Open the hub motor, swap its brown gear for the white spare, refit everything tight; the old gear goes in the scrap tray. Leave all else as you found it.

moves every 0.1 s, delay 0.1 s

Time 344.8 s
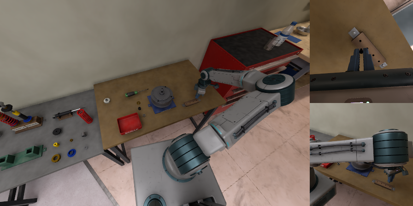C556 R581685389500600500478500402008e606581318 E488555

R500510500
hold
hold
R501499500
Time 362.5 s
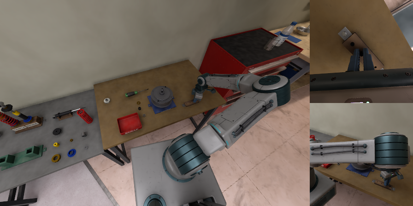C556 R577692385500600500479500402008e606584319 E488555

R500503500
R500504500
R500504500
hold
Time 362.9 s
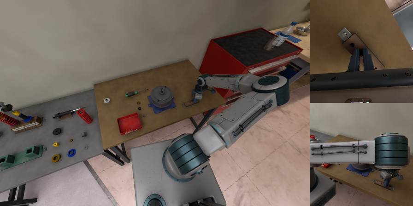C556 R577694385500600500479500402008e606585320 E488555

hold
R500502500500500500514
hold
hold
hold
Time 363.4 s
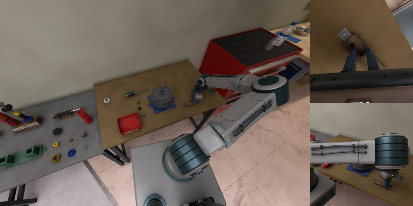C556 R578694385500600500479500402022e606585320 E488555

R500495500
R499487500500498500500
R494476499500494500500e500487493
R485465497500488500500e498481491
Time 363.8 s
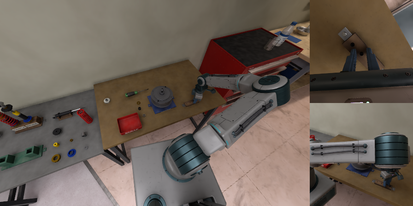C556 R577692385500600500480500402022e606584319 E488555

R473461494500483500500
R462464492500481500500
R454469490500481500500e488479503
R450474489500481501500e488483506
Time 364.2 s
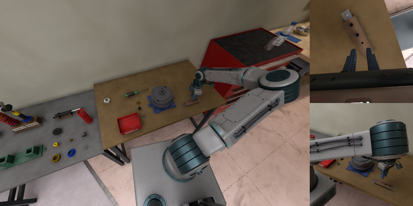C556 R567677383501600500501500400022e604574317 E488555

R448478489500480501500e486486510
R447482489500480500500e484488513
R446486488500480500500e482492517
R446488488500481500500e481494519
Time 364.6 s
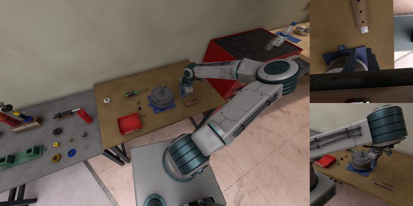C556 R546668378500600500529500404022e598568321 E488555

R446491488500481501500
R445494488499481501500
R447498488499481500500e474502527
R450502489500482500500e475505527
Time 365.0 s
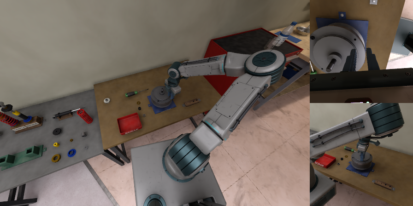C556 R524664373500600500554500416022e589566329 E488555

R459507491500485501500e478508524
R471513493500488501500e483511520
R483516495500492500500
R493514498
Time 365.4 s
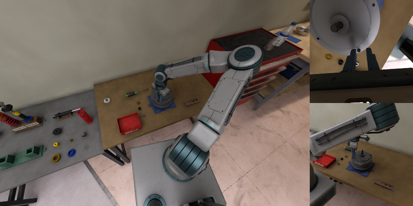C556 R507667369500600500572500430022e579569339 E488555

R499509500
R501504500
hold
hold
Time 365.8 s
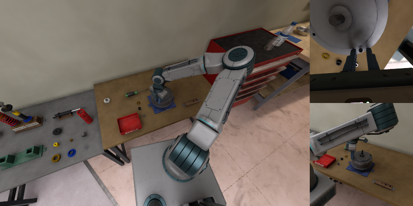C556 R505671369500600500574500432022e577571342 E488555

R500500500
R500500501
R500500502
hold
hold
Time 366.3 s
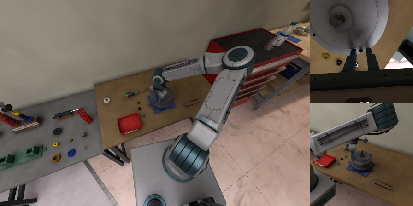C556 R505671369500600500574500432022e577571342 E488555

hold
R500500500500500500478
hold
hold
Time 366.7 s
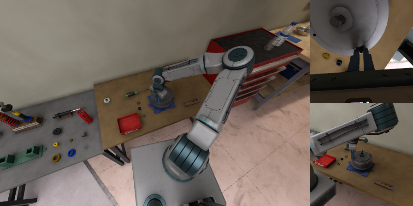C556 R505671369500600500574500432008e577571342 E488555

hold
R501500500500491500500
R501499500500476500500e506507500
R502499499500464501500
R502499499501460501500
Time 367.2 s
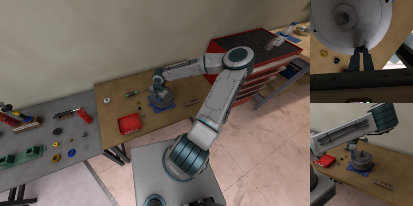C556 R505671369500600500583500444007e578572342 E488555

R502498500501459500500e508508499
R502498500501459500500
R502498500500468500500
R502498500500484500500
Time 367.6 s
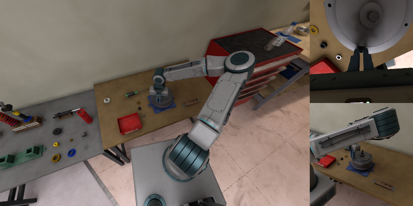C556 R506671369500600500600500499007e581576342 E488555

hold
hold
hold
hold
R501498500500501500510
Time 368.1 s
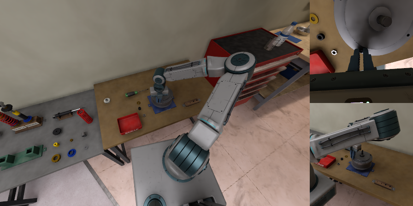C556 R506671369500600500599500514007e582577342 E488555

R501498500500501500507
hold
hold
R499501500500509499500
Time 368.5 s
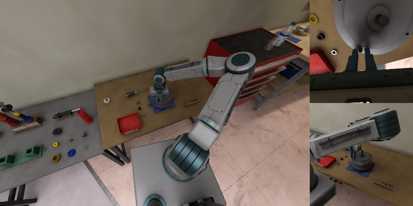C556 R506670369500600500599501513014e582577342 E488555

R499502500500526499500e496496501
R498502501500539499500
R498501501500543500500e495492500
R498499501500544500500
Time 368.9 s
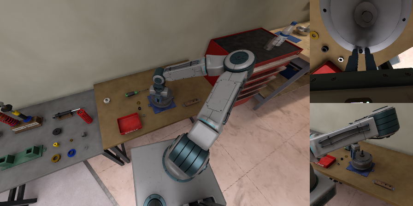C556 R505671369500600500597500474014e580575342 E488555

R499500500499544500500e494491500
R500500501499535499500
R499500500500518500500
hold
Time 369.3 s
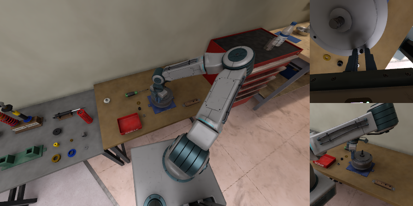C556 R505671370500600500570500428014e577571342 E488555

hold
hold
R500500500500500500486
hold
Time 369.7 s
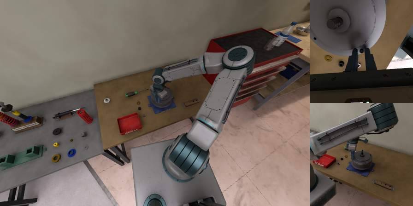C556 R505671370500600500569500427012e577571342 E488555

hold
hold
R500500500500490500500
R501499500500473500500e506508500
R501499499500460500500
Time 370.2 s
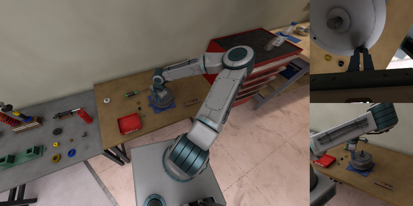C556 R505671369500600500572500431007e577571342 E488555

R502499499501456501500e509511499
R502498500501455501500
R502498500500455500500e508510500
R502498500500465500500
